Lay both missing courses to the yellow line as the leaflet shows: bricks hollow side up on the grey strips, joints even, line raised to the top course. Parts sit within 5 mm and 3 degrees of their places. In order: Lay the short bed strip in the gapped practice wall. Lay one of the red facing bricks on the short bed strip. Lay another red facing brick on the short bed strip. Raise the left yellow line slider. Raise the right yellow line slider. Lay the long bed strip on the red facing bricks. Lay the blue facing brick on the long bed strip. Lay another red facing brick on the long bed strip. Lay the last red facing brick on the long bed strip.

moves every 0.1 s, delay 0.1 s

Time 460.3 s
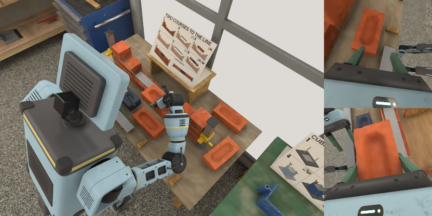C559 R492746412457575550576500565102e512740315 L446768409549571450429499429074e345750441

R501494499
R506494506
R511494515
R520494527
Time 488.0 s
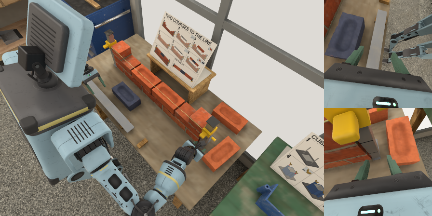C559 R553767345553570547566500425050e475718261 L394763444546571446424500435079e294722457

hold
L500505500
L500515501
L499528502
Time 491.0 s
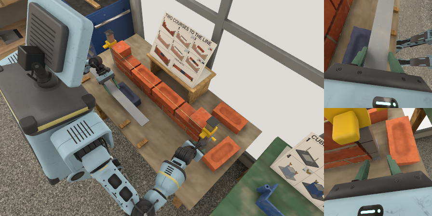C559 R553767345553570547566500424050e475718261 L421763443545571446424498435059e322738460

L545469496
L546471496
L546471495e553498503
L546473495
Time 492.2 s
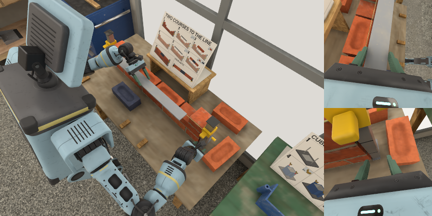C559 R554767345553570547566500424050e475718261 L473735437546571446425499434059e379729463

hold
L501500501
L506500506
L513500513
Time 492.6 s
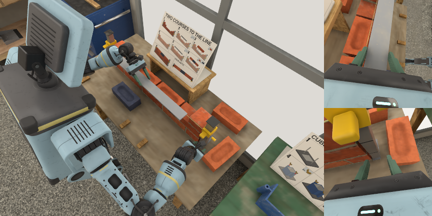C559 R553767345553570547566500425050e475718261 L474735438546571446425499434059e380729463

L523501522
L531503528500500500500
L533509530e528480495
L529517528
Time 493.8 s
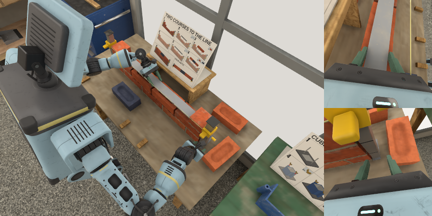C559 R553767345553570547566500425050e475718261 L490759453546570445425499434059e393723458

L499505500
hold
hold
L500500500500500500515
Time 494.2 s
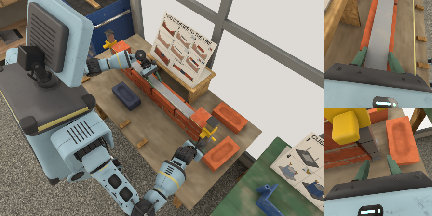C559 R553767345553570547566500425050e475718261 L490761453546570446425498434059e392723458

hold
hold
hold
L500495500
L500486500
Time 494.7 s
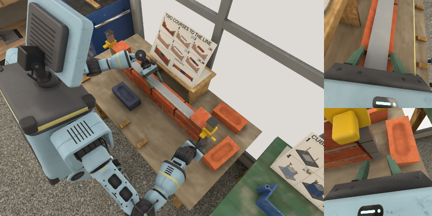C559 R553767345553570547566500425050e475718261 L490761453546570446425498434075e392723458

L500475500
L500465500
L499459500e501492506
L496457499
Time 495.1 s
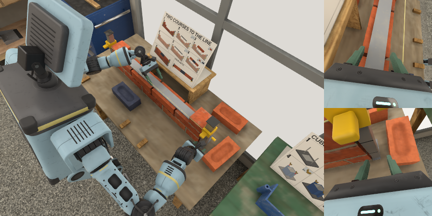C559 R553767345553570547566500425050e475718261 L490751453546570446425499434075e392721460

L485464495
L469473490
L455485486500500501500
L450491484501500501500
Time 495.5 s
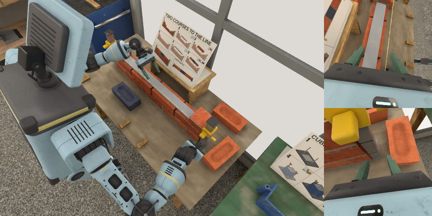C559 R554767345553570547566500425050e475718261 L483736451546570446425499434075e387721464

L450498486501501501506
L450505488e457520502
L450514493500501501511e455520499
L452523498
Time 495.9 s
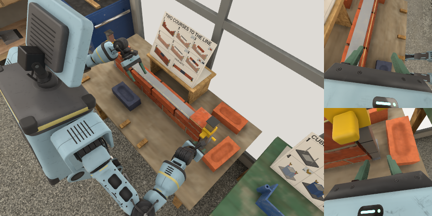C559 R554767345553570547566500425050e475718261 L459735445545572447424499434087e365732467

L457531503500500501519
L463537507
L468541511500501501500
L472543514
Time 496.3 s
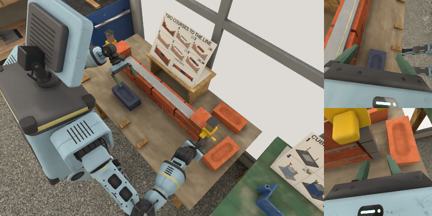C559 R553767345553570547566500425050e475718261 L442748447544573448425499434110e345737466

L475544516501500501500
L479545517e476506491
L483540515501500501500e484506491
L489529511
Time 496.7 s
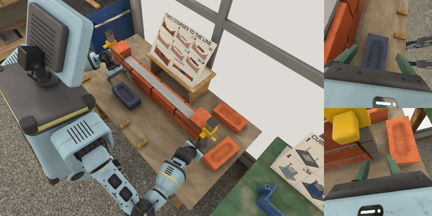C559 R553767345553570547566500425050e475718261 L433765453544574448424499435110e336738464

L494516507
L497508503
hold
hold
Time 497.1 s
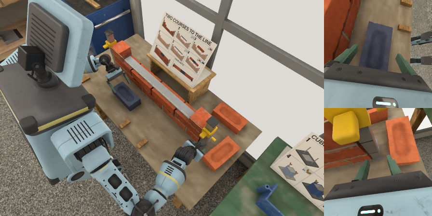C559 R553767345553570547566500425050e475718261 L429773456543574449424499435110e333739462

hold
L504505496
L508512492
L510519489
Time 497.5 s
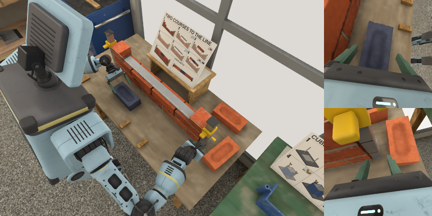C559 R553767345553570547566500425050e475718261 L430775455543574449424499435110e333740462

L511524489
L508525491
L506523494
L504520496
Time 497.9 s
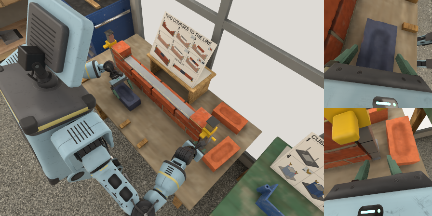C559 R553767345553570547566500424050e475718261 L434786451543574449424499435110e337744457

L503516497
L501510498
hold
hold
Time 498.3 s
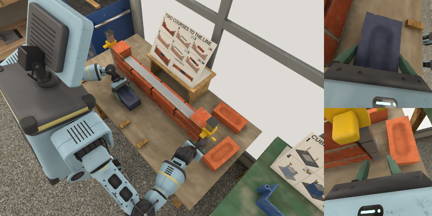C559 R553767345553570547566500425050e475718261 L435791450543574449424499435110e338745456

L500499500500500500479
hold
hold
hold
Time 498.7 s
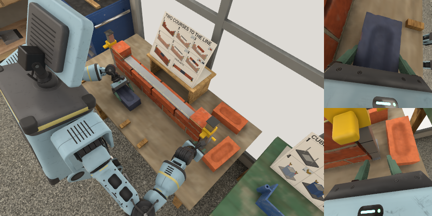C559 R553767345553570547566500425050e475718261 L435791450543574449424499435103e338745456

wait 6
L500490500
L501479500
L506461497500500500500
L512446495e508493509
L514437492
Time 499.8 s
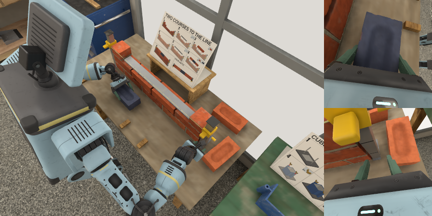C559 R554767346553570547566500425050e475718261 L436782449542575449425498434103e339743459

L516438490
L519441488
L519445486499500498500
L520445486
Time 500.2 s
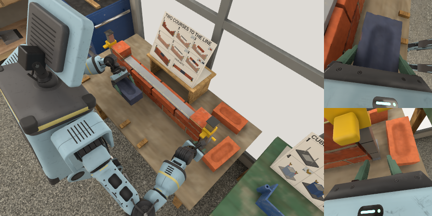C559 R554767346553570547566500425050e475718261 L443760444542575449424498434103e349739463

L520446488e533491505
L524449489e538490504
L528452492e540485505
L533457496e542481505
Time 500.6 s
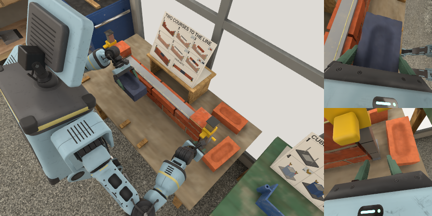C559 R554767345553570547566500425050e475718261 L451742439542575449425498434103e360736464

L535462499e541479503
L530473502e532483501
L521481503e520487501
L510488503e509493501
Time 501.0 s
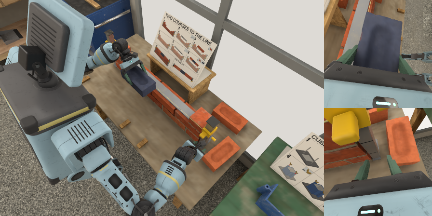C559 R554767345553571547566500424050e475718261 L465729438542575449424498435103e377729465

Le502497501
hold
hold
L506495506
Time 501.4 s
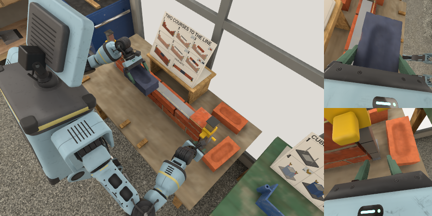C559 R554767345553570547566500425050e475718261 L468728439543575449425499434103e380727465

L516496512
L528495519
L537496524
L541498527
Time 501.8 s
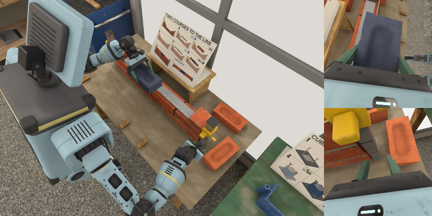C559 R554767345553570547566500424050e475718261 L475729443542575448424498435103e385723465

L539504526
L530515520
L518526513
L505530505
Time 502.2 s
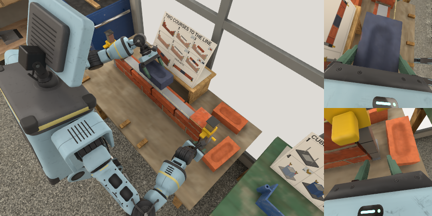C559 R554767345553571547566500424050e475718261 L493736453543574448424498435103e398713461

L496526499
L491517494
L490509493
L494504495e495511496
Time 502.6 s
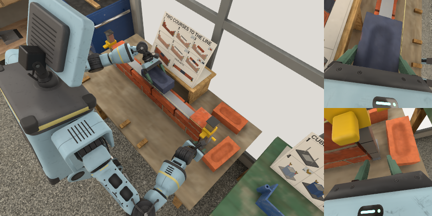C559 R554767346553571547566500425050e475718261 L492748453543574449425498434103e395719460

L496505499e498507495
L498505500e499504497
L499503500e499501499
Le499502500
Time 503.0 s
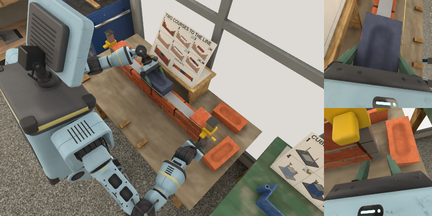C559 R554767345553570547566500425050e475718261 L491751452544574449425499434103e395721458

hold
hold
hold
L500508499500500500510
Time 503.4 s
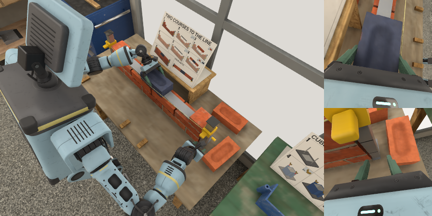C559 R553767345553570547566500425050e475718261 L491751452544574449425499434103e395721458

L500507499
L499504499
L499498500
L499498500
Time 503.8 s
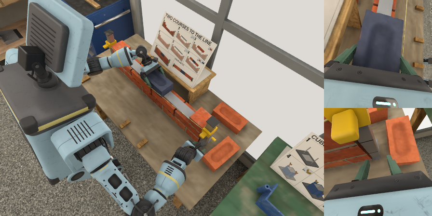C559 R553767345553571547566500425050e475718261 L491752452544574449425499434110e395721458

R501500499500500500503 L500496500
R505502494 L500491500
R510505488500501500540 L500485500
R519509479499502501540 L500473500
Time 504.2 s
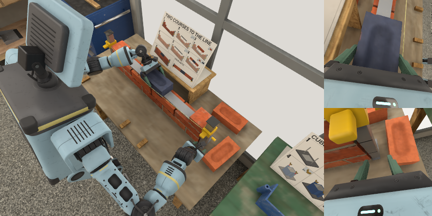C559 R554768344553571547566501424053e475718260 L491751452544574449425498434110e395721458

R527511474499503501540 L498463499
R536505477499504501529 L490459496500499499500
R542499484498504502500 L479464491499499499500
R544498498498503502500 L466477485498498499500
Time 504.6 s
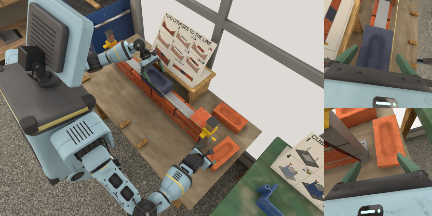C559 R565772335554572544562501422110e478716261 L490737451544574449425499434110e394718461

R539502511499503501500 L458492481498497499500
R529504516 L454505478498498499500
R518503514 L455512477498499499500e459530497
R508502508 L456520477e458529493
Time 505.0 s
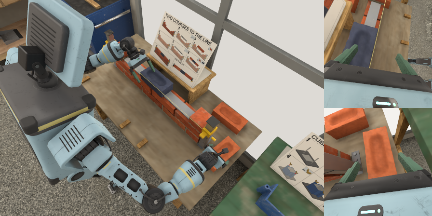C559 R581772337554574541559501420110e486719274 L473732444547572450428499431110e379727465

L458525478499499500500e457526491
L462529479
L467532481499499499500
L477528485
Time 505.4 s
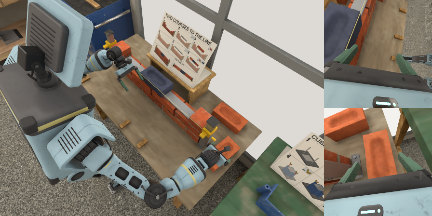C559 R583772338554574540559501419110e488720278 L453743433549572450429499430110e356740461

L485520490
L494510496
L498504499
hold
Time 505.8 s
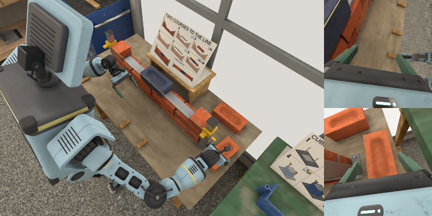C559 R583772339554574540559501419110e488720278 L448750430549571450429499429110e351743459

hold
R504506503
R509512506
R512519509
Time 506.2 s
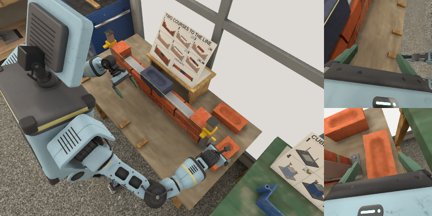C559 R584774339554574540559501419110e488722281 L447751430549571450429499429110e351743459

R513523510500501500500
R509525508
R506522505
R505519503499500500500
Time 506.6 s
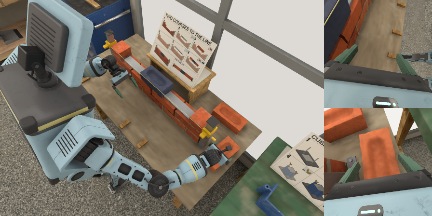C559 R589783343554574540559501419110e490725290 L448751430549571450429499429110e351743459

R504516502
R502509501
hold
hold
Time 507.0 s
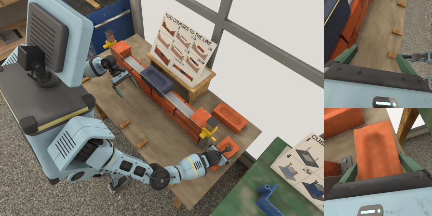C559 R590790344554574540559500419110e491726296 L448751430549571450429499429110e351743459

R500500500500500500479
hold
hold
hold
